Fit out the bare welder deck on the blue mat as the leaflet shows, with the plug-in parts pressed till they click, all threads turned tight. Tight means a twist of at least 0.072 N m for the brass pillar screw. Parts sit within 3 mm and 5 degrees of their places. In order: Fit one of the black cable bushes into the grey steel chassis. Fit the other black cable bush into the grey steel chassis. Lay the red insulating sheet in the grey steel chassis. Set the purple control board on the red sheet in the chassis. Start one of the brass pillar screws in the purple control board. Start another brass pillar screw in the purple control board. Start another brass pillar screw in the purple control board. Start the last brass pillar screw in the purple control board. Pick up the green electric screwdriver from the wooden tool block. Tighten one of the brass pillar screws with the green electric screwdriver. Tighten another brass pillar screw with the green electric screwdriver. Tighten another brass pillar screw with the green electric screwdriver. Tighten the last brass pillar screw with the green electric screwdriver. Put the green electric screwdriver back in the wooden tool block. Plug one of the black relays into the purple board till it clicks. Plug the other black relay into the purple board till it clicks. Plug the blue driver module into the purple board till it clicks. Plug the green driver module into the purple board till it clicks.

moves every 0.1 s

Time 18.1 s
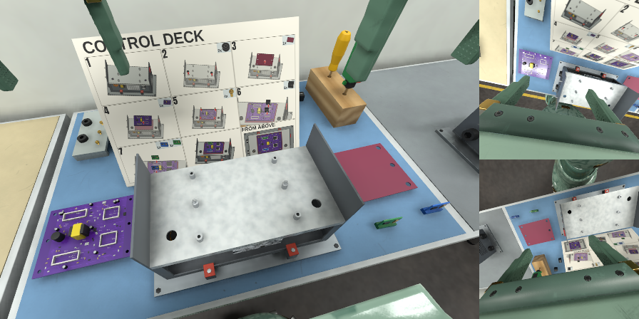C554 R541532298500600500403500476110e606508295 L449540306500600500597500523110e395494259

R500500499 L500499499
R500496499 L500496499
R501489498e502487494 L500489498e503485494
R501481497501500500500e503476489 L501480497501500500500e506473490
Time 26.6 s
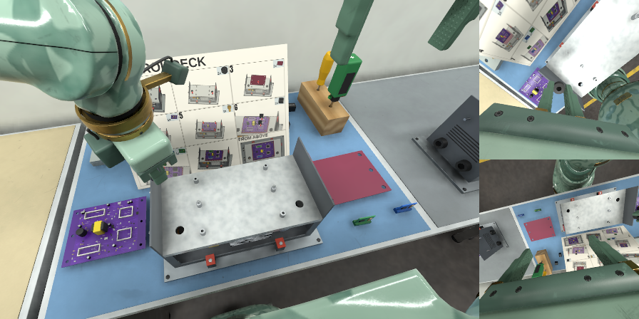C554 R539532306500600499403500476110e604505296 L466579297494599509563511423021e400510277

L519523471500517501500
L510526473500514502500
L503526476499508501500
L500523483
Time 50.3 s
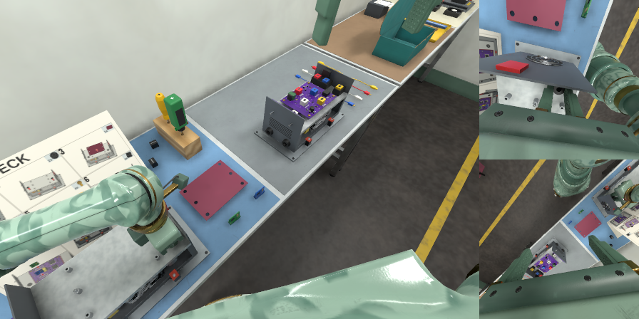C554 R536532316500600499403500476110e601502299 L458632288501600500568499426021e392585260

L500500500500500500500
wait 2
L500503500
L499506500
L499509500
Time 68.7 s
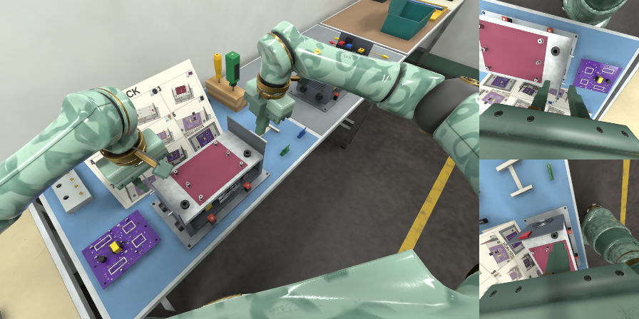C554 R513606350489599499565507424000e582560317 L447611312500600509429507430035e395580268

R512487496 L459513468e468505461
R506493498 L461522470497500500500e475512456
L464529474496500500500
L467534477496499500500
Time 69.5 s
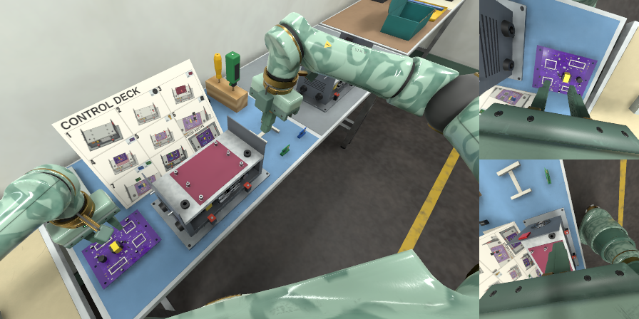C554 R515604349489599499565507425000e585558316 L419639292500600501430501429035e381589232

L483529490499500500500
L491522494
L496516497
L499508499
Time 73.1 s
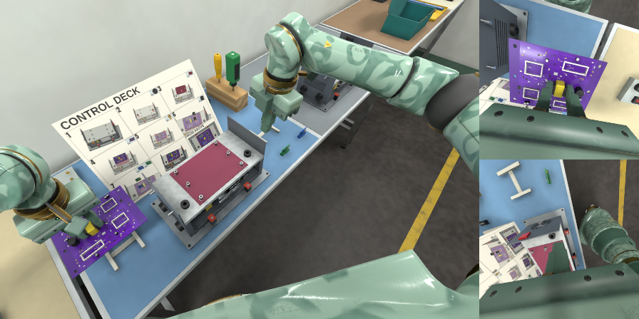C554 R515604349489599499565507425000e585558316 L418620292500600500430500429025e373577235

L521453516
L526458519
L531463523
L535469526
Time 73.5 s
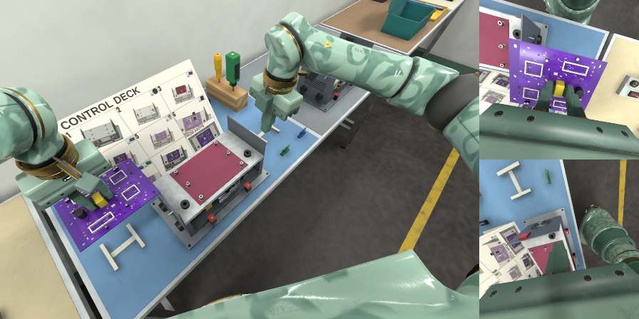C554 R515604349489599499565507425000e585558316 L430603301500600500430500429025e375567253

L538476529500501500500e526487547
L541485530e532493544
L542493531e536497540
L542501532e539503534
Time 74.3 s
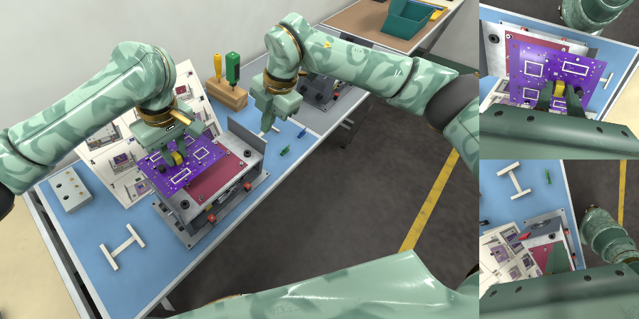C554 R515604349489599499565507425000e585558316 L464607327499600499429499430025e408568283

L531534523
L526534519
L520532514e532523496
L512526509
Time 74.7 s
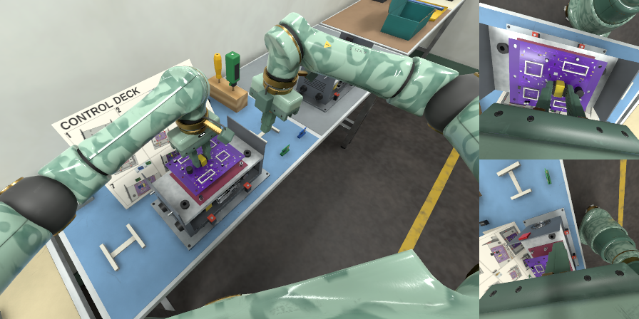C554 R515604349489599499565507425000e585558316 L474621334500600499429499430025e424578284

L505521504
L501514501
hold
L499501500
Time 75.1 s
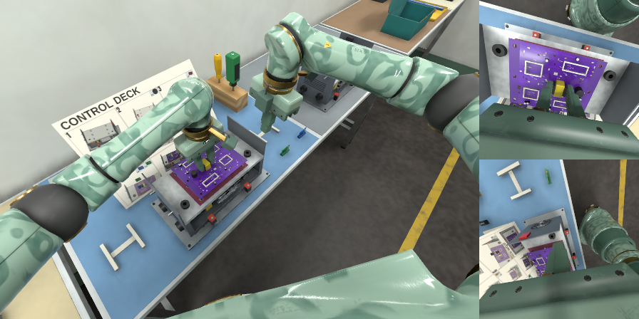C554 R515604349489599499565507425000e585558316 L475625335500600500429500430025e428581283

hold
hold
hold
L499499499501500500500
L498500500
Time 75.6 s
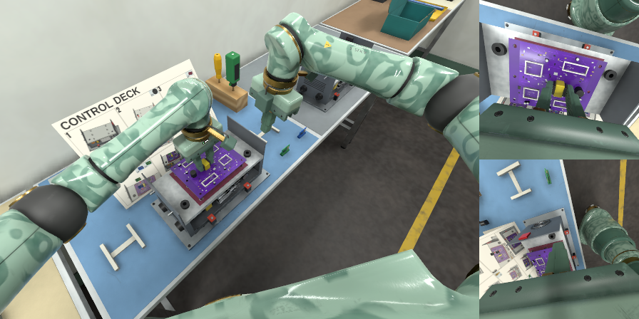C554 R515604349489599499565507425000e585558316 L475626335500600501429500430025e427581282

L498501500
L499502500
L500503499
L500505499
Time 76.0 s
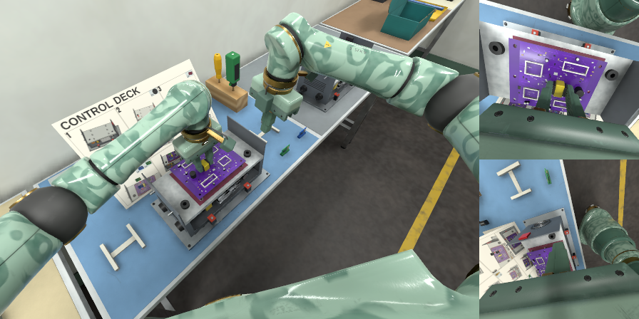C554 R515604349489599499565507425000e585558316 L474627335500600500429500430025e427582282

L500505499
L500504500
L500502500
L500501500
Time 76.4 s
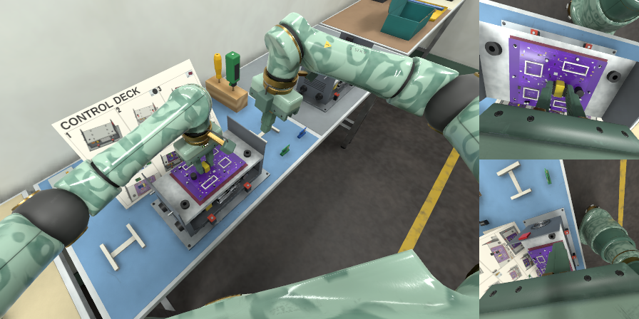C554 R515604349489599499565507425000e585558316 L475629335500600500429500429025e427583282

hold
hold
L499501500500500500510
L499501500500500500509
hold
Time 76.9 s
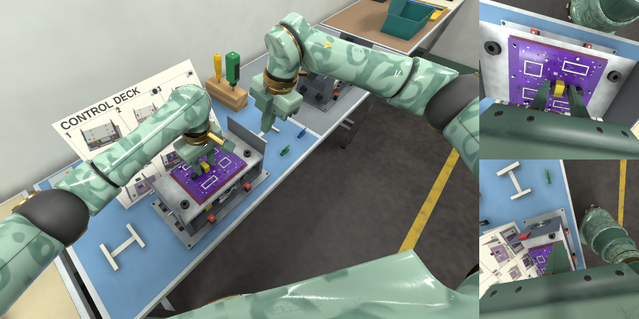C554 R515604349489599499565507425000e585558316 L474629336500600500429500429034e427583282

hold
L499493499
L497482499
L486476499500497500500
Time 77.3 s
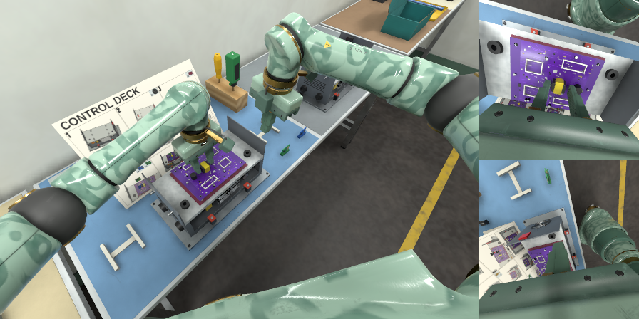C554 R515604349489599499565507425000e585558316 L474626335500600501429500429034e426581282

L470476499500493500500
L460478499500488500500
L457480497500484500500
L456483495499481500500
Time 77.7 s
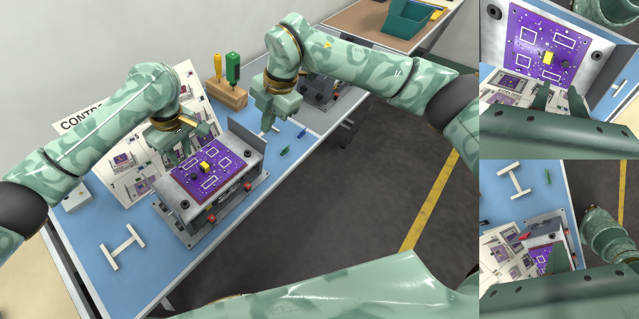C554 R515604349489599499565507425000e585558316 L458616335500600501442501419034e413576281

L456486493499481499500e466492488
L455489491499481499500
L454493489499481500500
L455495488499481500500
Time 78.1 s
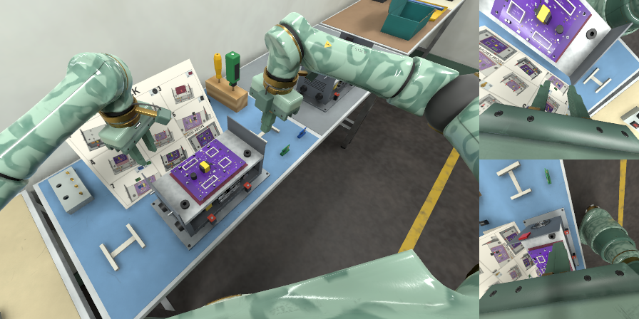C554 R515604349489599499565507425000e585558316 L439611332501600501468501405034e397572275

L456499487500481500500
L456503486500481500500e473500474
L456507485499481500500e477502473
L457511484499481500500
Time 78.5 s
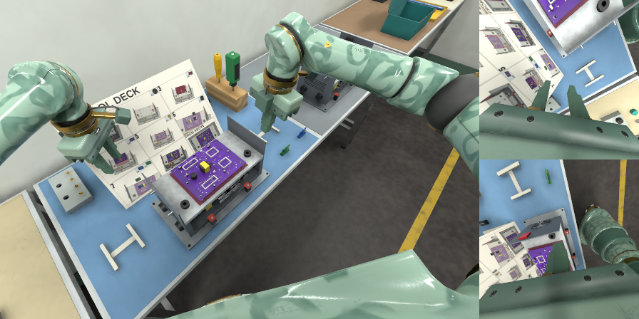C554 R515604349489599499565507425000e585558316 L420613326501600500496500400034e385572264

L458514485499481500500
L460517486499481500500
L461521487500481500500
L462524489500481500500
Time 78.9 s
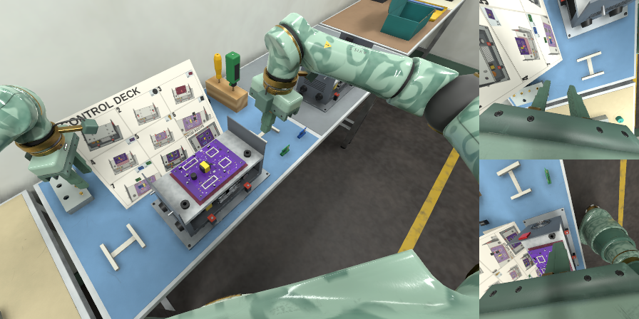C554 R515604349489599499565507425000e585558316 L402620320501600500525500403034e378573252

L463527492500481500500
L465530497500481500500
L467532503500481500500
L470532509499481500500
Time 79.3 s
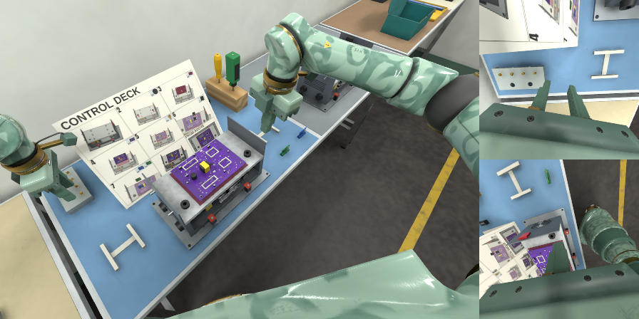C554 R515604349489599499565507425000e585558316 L386633319502600500552499414034e377576247

L473531516500481501500
L478527522500485501500
L483522526500491501500
L489519522501495501500
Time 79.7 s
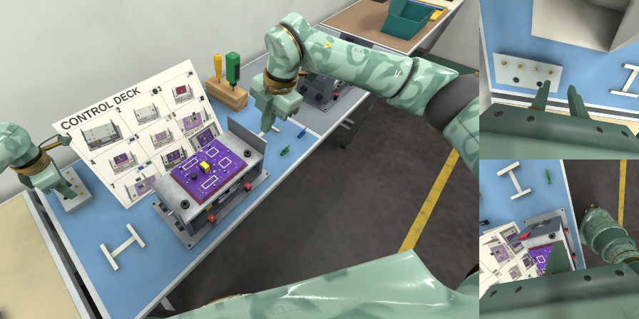C554 R515604349489599499565507425000e585558316 L376646327502600499569498428034e385579257

L495516512
L499510505
L501504501
hold
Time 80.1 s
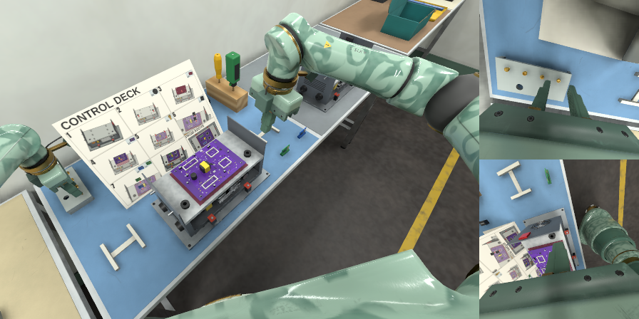C554 R515604349489599499565507425000e585558316 L375651330501600500571499429034e389580262

hold
hold
hold
L501507502500500500488
L501515504500500501500
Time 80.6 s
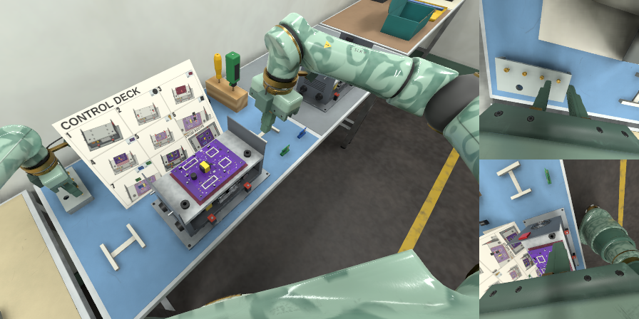C554 R515604349489599499565507425000e585558316 L375652331501600500571499429022e389580262

L501516503
L501512501
L500507499
hold
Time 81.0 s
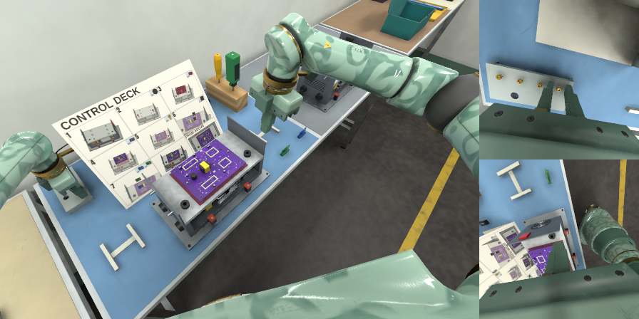C554 R515604349489599499565507425000e585558316 L375657331500600500571500429022e393581265

hold
hold
L500499500500500500478
hold
hold
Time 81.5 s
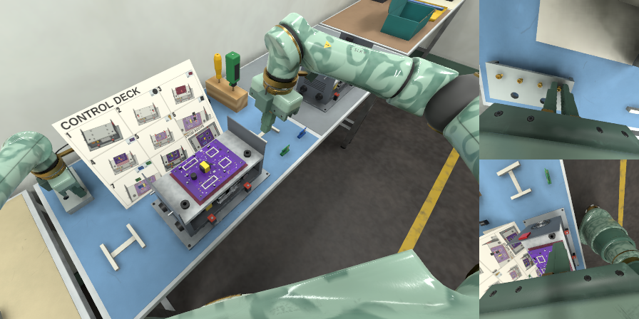C554 R515604349489599499565507425000e585558316 L375657331500600500571500429008e393581265

hold
L501493499
L501482499
L505473493500501500500
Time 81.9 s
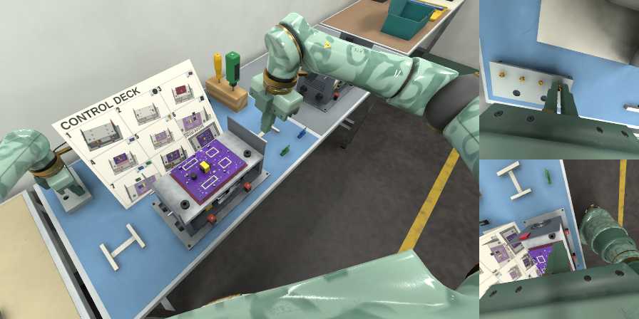C554 R515604349489599499565507425000e585558316 L375654331500600500571500429008e391580263

L515469481500504500500
L524467473500509499500
L530466472499514499500
L534465475499518499500
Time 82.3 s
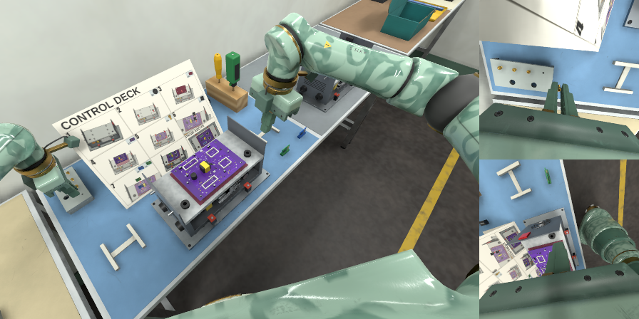C554 R515604349489599499565507425000e585558316 L384640322499600501561501421008e380580250

L536466479499519499500
L538466483499518499500
L541466487499518500500
L543468490499519500500
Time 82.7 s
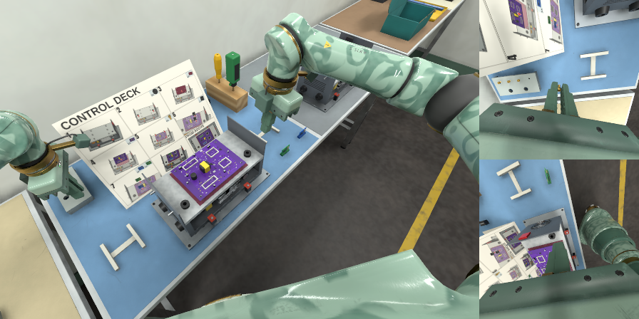C554 R515604349489599499565506425000e585558316 L400625314499600501537501407008e376575247

L545470492499519499500
L547472494499518499500
L548475496499518500500
L550478498499519500500e515495530
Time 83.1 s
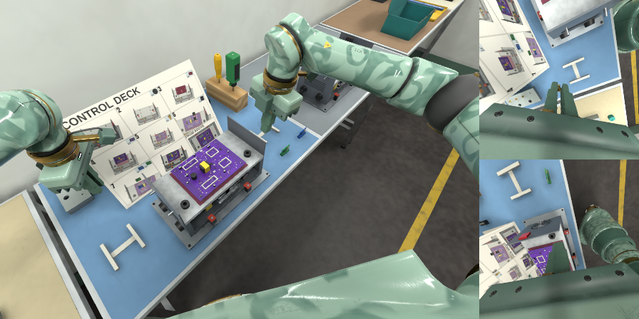C554 R515604349489599499565507425000e585558316 L420613311499600500511500401008e378571255

L552482500500519500500e520497532
L553488502500518499500e524498532
L553493503500518499500e529500532
L553501503500518500500e534506530
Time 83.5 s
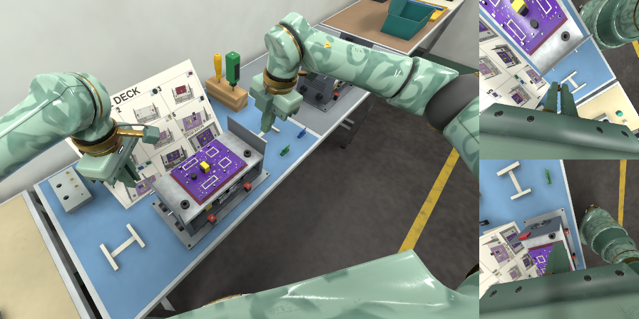C554 R515604349489599499565507425000e585558316 L443608312499600500483500402008e388570269

L552509504500518500500e537512525
L550516505500518500500e540519519
L545522505500518499500
L538526504501514499500
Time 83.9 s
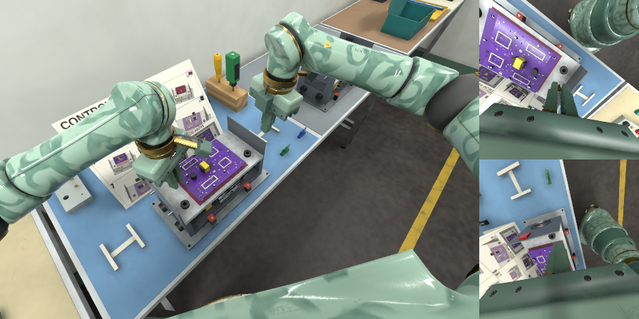C554 R515604349489599499565507425000e585558316 L464614314499600499456499410008e405577277

L530526503501508500500
L520523501501503500500
L509519500
L502513500
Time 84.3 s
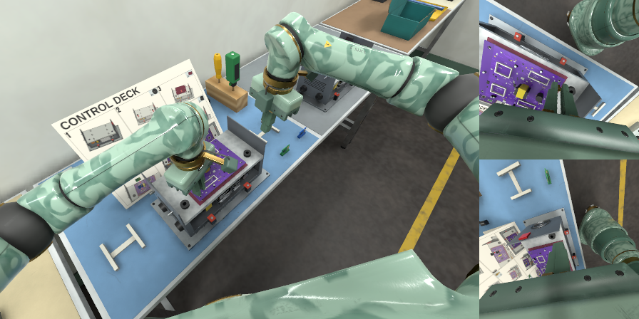C554 R515604349489599499565507425000e585558316 L473624315499600500450499414008e415585276

hold
hold
hold
hold
hold
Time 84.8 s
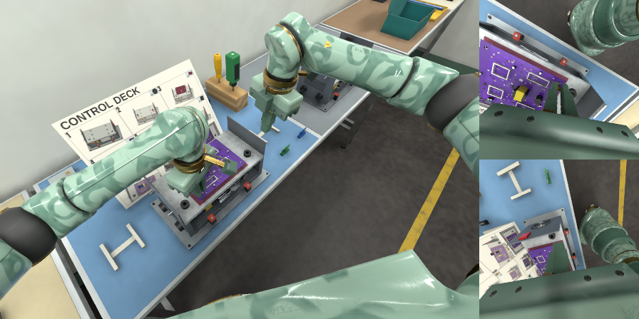C554 R515604349489599499565507425000e585558316 L473626315499600500450500413008e415586276

L499504499e502506496
L500507498499501499500
L501507498
L501505499500500500500
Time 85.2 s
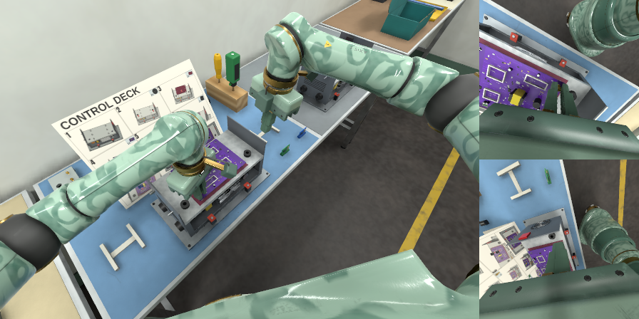C554 R515604349489599499565507425000e585558316 L473628314500600499449499414008e416588274

L500505500
L500504500
L500502500
hold
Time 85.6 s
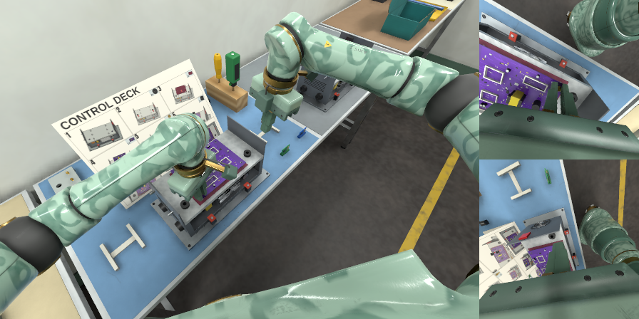C554 R515604349489599499565507425000e585558316 L473630314500600499449499414008e417589273

hold
L500500499500500500514
hold
hold
hold
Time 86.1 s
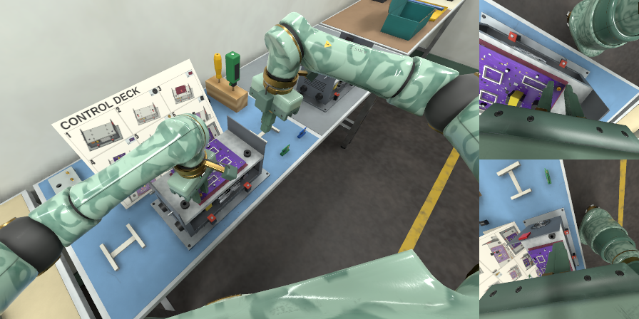C554 R515604349489599499565507425000e585558316 L473630314500600499449499414022e417589273

L500498500
L500491500
L499483500
L494475500500498500500
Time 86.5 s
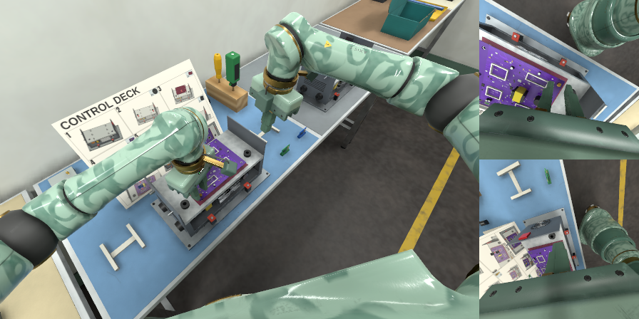C554 R515604349489599499565507425000e585558316 L473625314500600499450499414022e416587275

L489471500500497500500
L485473501500496500500
L484477501500496500500e485483504
L486481502500497500500e488487502
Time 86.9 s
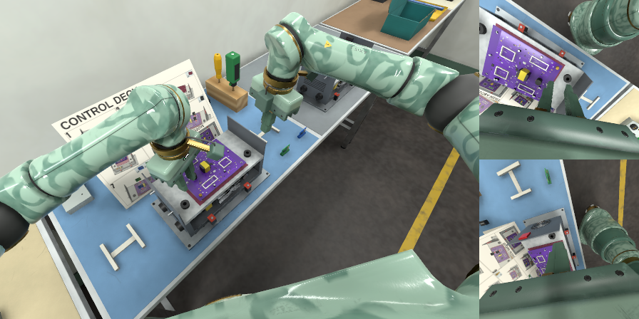C554 R515604349489599499565507425000e585558316 L467614315500600500455500411022e409578278

L489486502
L494492500
hold
hold
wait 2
